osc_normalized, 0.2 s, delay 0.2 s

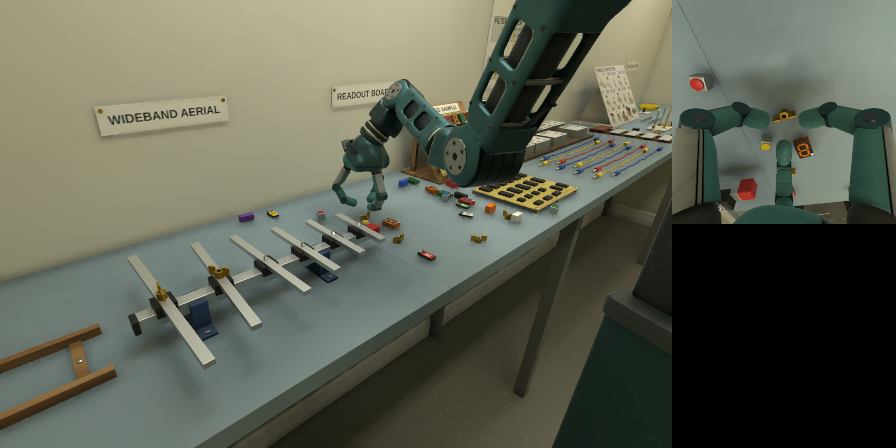R 503 25 34, 0 0 -100, -43 -90 0, 36, tips 0 -26 136, 23 13 137, -23 13 137. Base. Camera -196 384 368, 83 -34 -44, -38 -92 0

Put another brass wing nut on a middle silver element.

[0.000, -0.001, -0.068, 0.000, 0.000, 0.000, 0.52, 0.000, 0.000, 0.000, 0.000, 0.000, 0.000, 0.000, 0.000, 0.000, 0.000, 0.000, 0.000]
